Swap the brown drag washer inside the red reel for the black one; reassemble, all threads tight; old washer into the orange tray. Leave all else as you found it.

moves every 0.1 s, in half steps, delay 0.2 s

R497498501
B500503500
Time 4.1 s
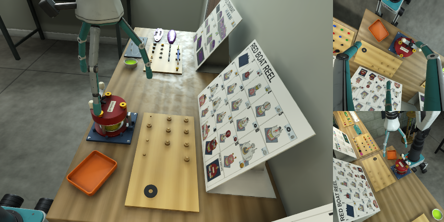C542 R471570348500600500507500600175t500404700i583548700m417548700e446510260

B499512500
B497525500
B496538500
B495549501
B494557501
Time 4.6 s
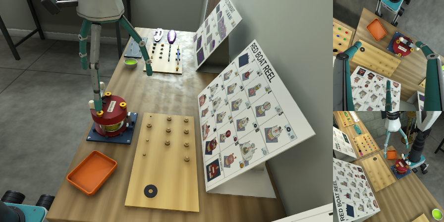C542 R471570353500600501507499600175t500404700i583548700m417548700e446510265

B493563501
B492565500
B492565500
B493563501
B494559501
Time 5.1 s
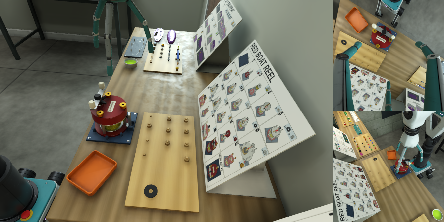C542 R469570387500600500507500600175t500404700i583548700m417548700e445510297

B495553501
B495544500
B496533500
B498520500
R497496490
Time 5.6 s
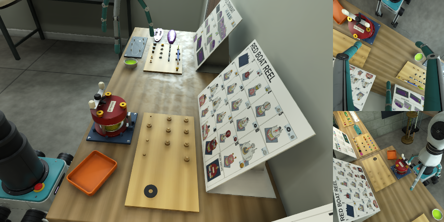C542 R468570415500600500506500600175t500404700i583548700m417548700e444510324

hold
hold
hold
hold
hold
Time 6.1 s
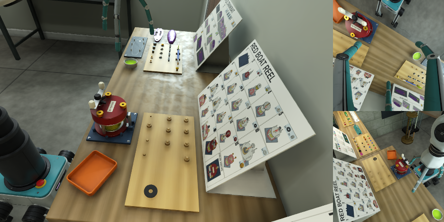C542 R468570417500600500506500600175t500404700i583548700m417548700e444510328

hold
hold
hold
R498498499500502500500
R493500491500516500500t500506500i495497500m505497500
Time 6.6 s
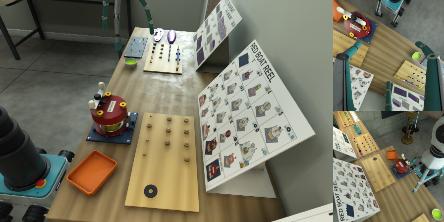C542 R468570418500600500506500600175t500404700i583548700m417548700e444510330

R490504477500534500500t500512500i490494500m510494500
R485506462498556499500t500512500i490494500m510494500
R481510450498570499500t500511500i491495500m509495500
R480510441500580500500t500511500i490495500m510495500e489480438
R479510438500584500500t500511500i491495500m509495500e485478432
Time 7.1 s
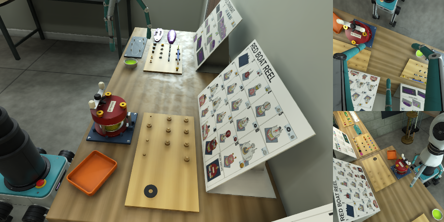C542 R466571412500600500532500595150t500419700i571541700m429541700e443508324

R477510436500586500500t500511500i491495500m509495500e481474433
R477510438500588500500t500511500i491494500m509494500e478474434
R477512438500588500500t500511500i491494500m509494500
R479510438500588500500t500511500i490494500m510494500
R477512438499586502500t500511500i490495500m510495500
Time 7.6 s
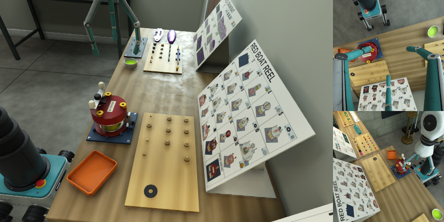C542 R462574400501600500578500563117t500436700i557533700m443533700e440504312

R479510438499586502500t500511500i490495500m510495500
R477512438500588500500t500512500i490494500m510494500e467476440
R479510438500588500500t500512500i490494500m510494500e465474441
R477510438500588500500t500512500i490494500m510494500e462474443
R477510438500588500500t500512500i489494500m511494500e463480445
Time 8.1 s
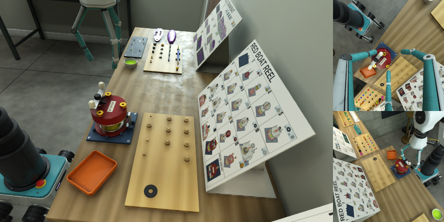C542 R458576386500600500600500505079t500456700i541524700m459524700e434499300

R479514438500586500500t500513500i489494500m511494500e461480446
R480514441500584500500t500513500i489494500m511494500
R483516449500576500500t500506500i489494500m511494500
R485518460500564500500t500504500i495497500m505497500
R490518475499548502500t500503499i498499499m502499499
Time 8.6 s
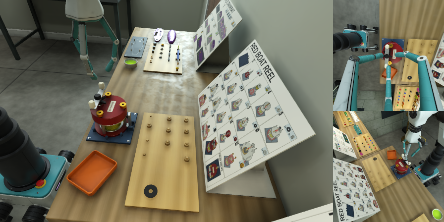C542 R454580372500600500581500441036t500477700i522513700m478513700e424493286

R492516488499532502500t500507498i494496498m506496498
R495508496t500501500i498499500m502499500
R497504501498508499500t500498501
Ri502501501m498501501
hold
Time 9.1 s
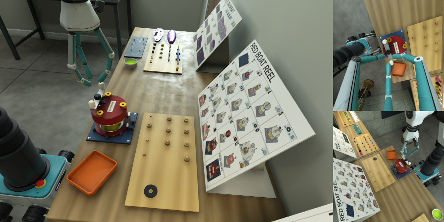C542 R452583368500600500565500424027t500480699i517510699m483510699e422493284

hold
R497498501
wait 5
R496496505
hold
hold
hold
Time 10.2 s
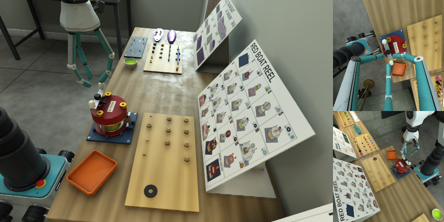C542 R452583368500600500564500423028t500479700i518510700m482510700e422492284

R499498504
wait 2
R499506504500510500500
R499516504500520500500
R499528504500534500500
R500534504500540500500
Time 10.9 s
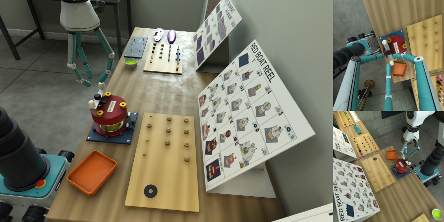C542 R452584369500600500561500421028t500479700i518510700m482510700e423492285

R499538504500532500500e505502504
R499540504
R497540503
R499540504
R499532502
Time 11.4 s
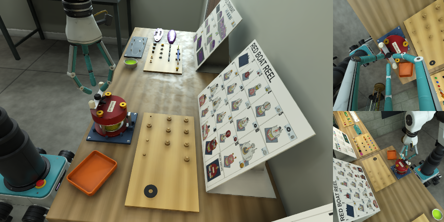C542 R452592369500600500545500411028t500479700i518510700m482510700e424493286

R497524501
R497514501
R497508501
R499504502
hold
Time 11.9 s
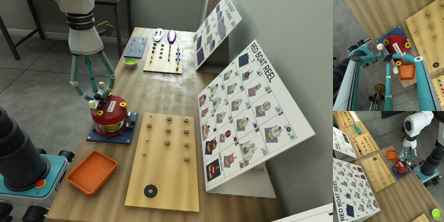C542 R452597369500600500545500411028t500479700i518510700m482510700e426495287

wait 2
Rt500503500i498498500m502499500
Rt500505500i496497500m504497500
Rt500506500i496497500m504497500
Rt500505500i495498500m504497500
Rt500501500i495498500m505498500
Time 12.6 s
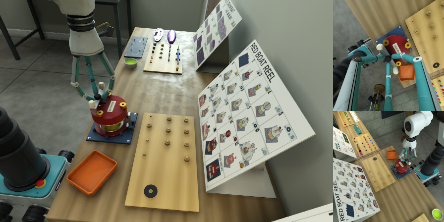C542 R452598369500600500545500411020t500484700i514508700m486508700e426496287

Ri499500500m505498500
Rt500505498i496497498m504498498
Rt500510497i490494496m509495496
R497498501500492500500t500511496i488493495m510494495
R497498501500452500500t500510497
R497498501501404498500e509528486
R499498502500366500500i489492495m510495496
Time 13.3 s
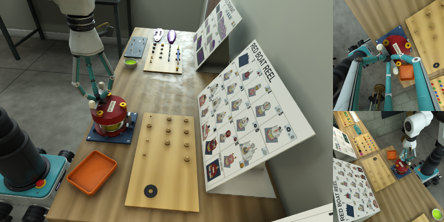C542 R452598369500600500546500411015t500486699i512508700m488506699e426496287

R497498501500352500500m511496496
R497498501500348500500e515544482
R497498501500346500500t500511497i487490495m514494495
R499496502500346500500t500512496i485489494m515493494
R499498502500346500500m516492494e512540485
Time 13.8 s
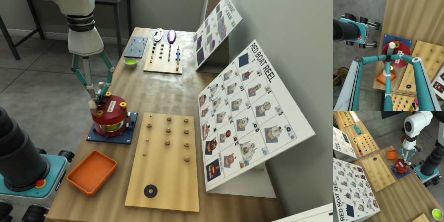C542 R452598369500600500599500487015t500487699i512508699m488506699e430504283

R499498502500346500500i484489493
R499498504501346498500
R497498503501346498500e509536488
R497498503500346500500
R497498503498346499500
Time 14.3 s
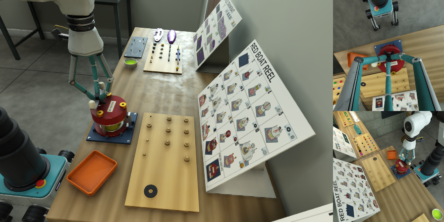C542 R452597369500600500556500583014t500487699i512507699m488506699e432512281

R497498503498346499500e510534491
R497500501500346500500i485490494m517494494
R497500501500346500500e505528493
R497506501498346499500t500504500i494497499m508499498
R497506503498346499500
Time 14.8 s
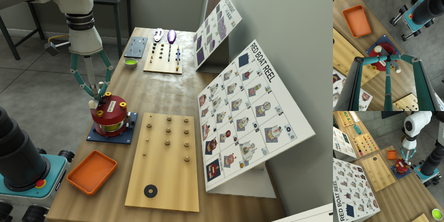C542 R453596369500600500460500592009t500489698i510505698m489505698e434517280

R497506503498346499500
R497506503499346502500e507534494
R497506501499346502500
R496506500500346500500
R496506500498346499500e505530498
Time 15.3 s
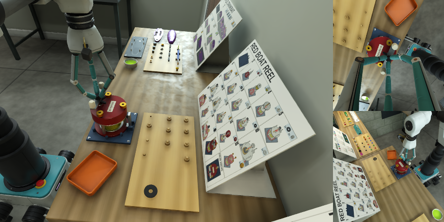C542 R453596369500600500400500505011t500489699i511506699m489505699e435524279

R496506500498354499500
R496506500498396499500
R497506501500444500500
hold
hold
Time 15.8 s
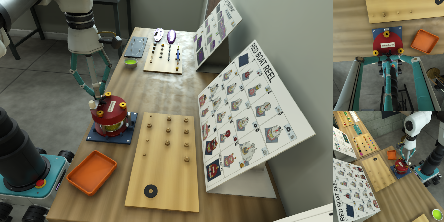C542 R453596369501600500445500417011t500488699i510506699m489505699e436529279

hold
R496506500499500502500
hold
hold
R497502501t500502499i497499499m505499499
R497498501t500501500i499500500m500500501
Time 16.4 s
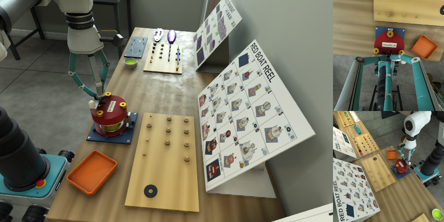C542 R453596369500600501453501412011t500488699i511506699m489505699e436530279

R497494501498506499500t500499500i501501500m499501500
R497492501498520499500t500498500i501501500m499501500
R497492501498560499500t500498500i502501500m498501499e495482496
R497494503500602500500t500498500i503501500m497502500e493478495
R497496503500634500500t500495500i504502500m497502500
R497498503500648500500m498502501e491474495
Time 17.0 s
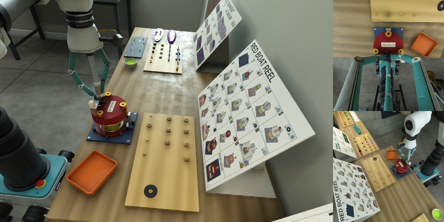C542 R453596369500600500443500418015t500486699i512507699m487506699e436528279

R497498501500652500500i502502501
R499498502500652500500m499501500e490468498
R499498504500652500500m499501500
R499498502500652500500e490468498
R497498503500652500500
